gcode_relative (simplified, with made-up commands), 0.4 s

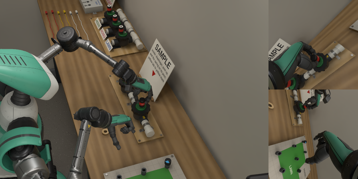R 469 -250 247, 32 -38 -87, 77 64 0, 56, tips 15 -2 124, 15 95 125, 6 43 74, -10 40 66, -21 39 59. L 628 28 140, -1 1 -100, -99 12 1, 20, tips 16 -27 124, 24 -62 126, 6 -61 125, -10 -42 56, -22 -42 51. Base. Camera 230 -1069 1317, 22 69 -69, 96 -28 3

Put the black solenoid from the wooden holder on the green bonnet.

T1 G91 G1 X0.0 Y0.0 Z0.0 A0.0 B0.0 C0.0 S57.0
T2 G91 G1 X0.3 Y-0.1 Z0.9 A-0.4 B0.2 C-42.7 S4.6
T2 M100 (index) -0.6 0.6 -1.0
T2 M100 (middle) 0.2 -1.3 -0.1
T2 M100 (ring) 0.4 -1.1 -1.2
